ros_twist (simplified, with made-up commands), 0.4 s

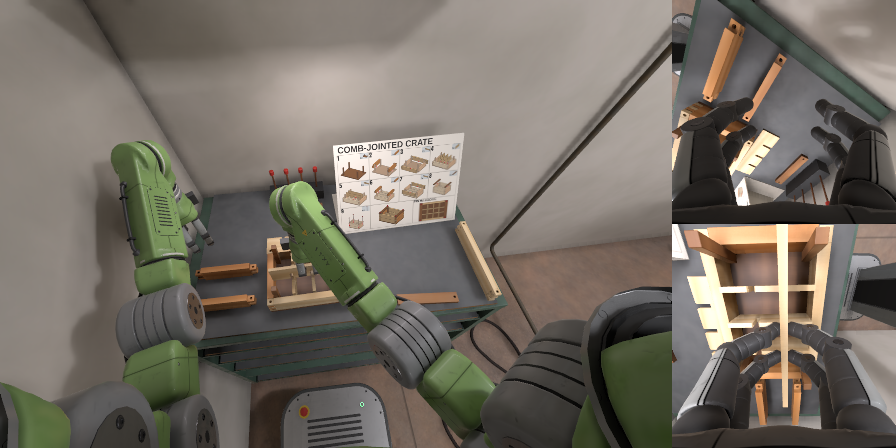R 445 27 149, 0 -4 -100, -100 -4 0, 2, tips 19 -8 147, 18 10 147, -18 9 146, -18 -9 146. L 544 323 193, 0 0 -100, 84 54 0, 68, tips 18 42 146, 18 -42 146, -18 -42 146, -18 42 146. Base. Head -6 54. Camera 107 -6 797, 58 -6 -81, -11 -99 0

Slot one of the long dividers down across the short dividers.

right_twist: {linear: {x: 0.002, y: 0.003, z: -0.013}, angular: {x: -0.06, y: 0.01, z: 0.00}}
right_gripper: {position: 0.000}
right_thumb: {thumb_x: 0.000, thumb_y: 0.000, thumb_z: 0.000}
right_index: {index_x: 0.000, index_y: 0.000, index_z: 0.000}
right_middle: {middle_x: 0.000, middle_y: 0.000, middle_z: 0.000}
right_ring: {ring_x: 0.000, ring_y: 0.000, ring_z: 0.000}
left_twist: {linear: {x: 0.000, y: 0.000, z: 0.000}, angular: {x: 0.00, y: 0.00, z: 0.00}}
left_gripper: {position: 0.068}
left_thumb: {thumb_x: 0.000, thumb_y: 0.000, thumb_z: 0.000}
left_index: {index_x: 0.000, index_y: 0.000, index_z: 0.000}
left_middle: {middle_x: 0.000, middle_y: 0.000, middle_z: 0.000}
left_ring: {ring_x: 0.000, ring_y: 0.000, ring_z: 0.000}
cmd_vel: {linear: {x: 0.000, y: 0.000}, angular: {z: 0.000}}
head: {pan: 0.00, tilt: 0.00}
